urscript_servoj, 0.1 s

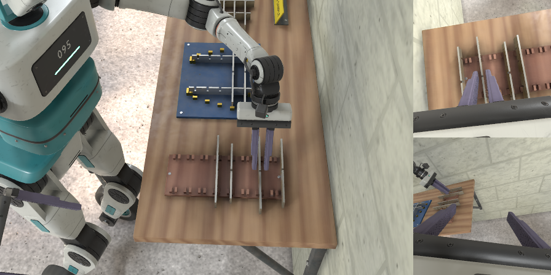R joints -21 47 66 136 -82 87 14, 360 -360 1076, 72 42 -55, 24 -89 -38, 128. L joints 73 24 -68 69 -99 78 -30, 602 83 886, 13 -35 -93, -94 -35 0, 19. Torso joints 350. Base. Camera 781 -628 1921, -26 56 -79, 92 40 -2
servoj([-0.3692, 0.8129, 1.1450, 2.3803, -1.4237, 1.5258, 0.2391]) # right
rq_move(0) # right
servoj([1.2672, 0.4241, -1.1904, 1.2005, -1.7292, 1.3636, -0.5214]) # left
rq_move(218) # left
set_torso([0.350])
set_base([0.000, 0.000, 0.0000])

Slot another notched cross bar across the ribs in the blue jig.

servoj([1.2414, 0.4203, -1.1989, 1.1834, -1.7396, 1.3338, -0.5395]) # left
set_base([0.000, 0.000, 0.0001])
